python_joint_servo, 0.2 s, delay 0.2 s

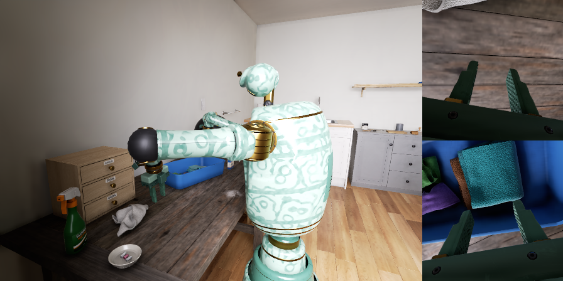R joints 67 52 -39 85 107 -125 81, 572 -406 185, 18 0 -98, -30 -95 -6, 54. L joints 105 49 -109 108 115 -77 72, 481 202 127, 2 -18 -98, -11 -98 18, 40. Torso joints 279. Base. Camera -95 922 539, 42 -89 -19, -91 -42 0
right.servo_j([1.162, 0.901, -0.682, 1.484, 1.873, -2.190, 1.418])
right.gripper.move(0.054)
left.servo_j([1.840, 0.863, -1.907, 1.893, 2.005, -1.340, 1.264])
left.gripper.move(0.040)
torso.move(0.279)
base.move(0.000, 0.000, 0.000)

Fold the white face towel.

right.servo_j([1.180, 0.878, -0.737, 1.610, 1.932, -2.228, 1.443])
left.servo_j([1.853, 0.878, -1.897, 1.874, 2.007, -1.363, 1.208])
left.gripper.move(0.044)
